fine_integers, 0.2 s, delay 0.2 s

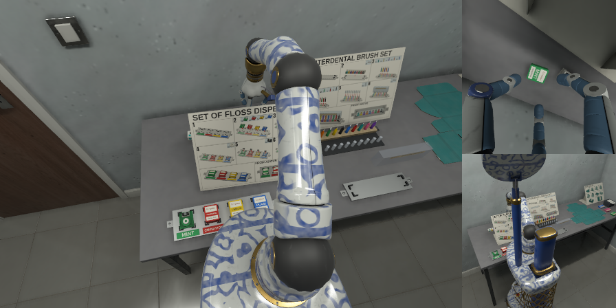R 655 -60 124, -1 0 -100, 0 100 0, 67, tips 0 -42 147, 36 21 147, -36 21 147. Base. Head -10 57. Camera 10 139 798, 54 -10 -83, -17 -98 0
65505,-6044,12383,6,-31335,34,6727,0,-4160,14693,3607,2065,14652,-3621,2077,14669,0,0,0,-1741,9877

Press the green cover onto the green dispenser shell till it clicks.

66657,-5765,5969,2414,-31321,66,6694,0,-4165,14690,3638,2063,14648,-3632,2072,14664,3,3,0,-1735,9871
